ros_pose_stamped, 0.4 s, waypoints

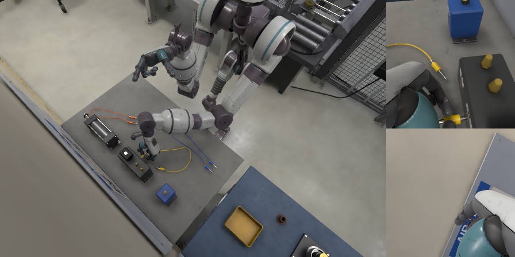R 672 -9 1446, 67 73 10, 74 -67 -11, 85, tips 21 -14 152, 22 129 153, 8 55 93. L 842 -3 888, 45 -30 -84, 15 -90 41, 0, tips 24 -42 133, 28 -69 136, 9 -56 79. Base. Camera 996 446 2110, -35 -26 -90, -67 74 5
right_pose: {position: {x: 0.6717, y: -0.0094, z: 1.4457}, orientation: {x: -0.627, y: -0.236, z: -0.663, w: 0.334}}
right_gripper: {position: 0.0855}
right_thumb: {thumb_x: 0.0214, thumb_y: -0.0139, thumb_z: 0.1518}
right_index: {index_x: 0.0217, index_y: 0.1293, index_z: 0.1525}
right_middle: {middle_x: 0.0084, middle_y: 0.0547, middle_z: 0.0934}
left_pose: {position: {x: 0.8415, y: -0.0032, z: 0.8883}, orientation: {x: 0.951, y: 0.123, z: 0.213, w: 0.186}}
left_gripper: {position: 0.0000}
left_thumb: {thumb_x: 0.0244, thumb_y: -0.0422, thumb_z: 0.1333}
left_index: {index_x: 0.0280, index_y: -0.0688, index_z: 0.1355}
left_middle: {middle_x: 0.0086, middle_y: -0.0556, middle_z: 0.0790}
base: {forward: 0.0000, left: 0.0000, turn_left: 0.000}

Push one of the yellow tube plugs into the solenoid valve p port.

right_pose: {position: {x: 0.6726, y: -0.0094, z: 1.4448}, orientation: {x: -0.627, y: -0.236, z: -0.663, w: 0.335}}
right_gripper: {position: 0.0854}
right_thumb: {thumb_x: 0.0212, thumb_y: -0.0135, thumb_z: 0.1519}
right_index: {index_x: 0.0220, index_y: 0.1295, index_z: 0.1525}
right_middle: {middle_x: 0.0088, middle_y: 0.0547, middle_z: 0.0938}
left_pose: {position: {x: 0.8499, y: -0.0020, z: 0.8873}, orientation: {x: 0.952, y: 0.124, z: 0.211, w: 0.187}}
left_thumb: {thumb_x: 0.0285, thumb_y: -0.0638, thumb_z: 0.1216}
left_index: {index_x: 0.0312, index_y: -0.0487, index_z: 0.1226}
left_middle: {middle_x: 0.0086, middle_y: -0.0557, middle_z: 0.0798}
base: {forward: -0.0001, left: 0.0000, turn_left: 0.000}
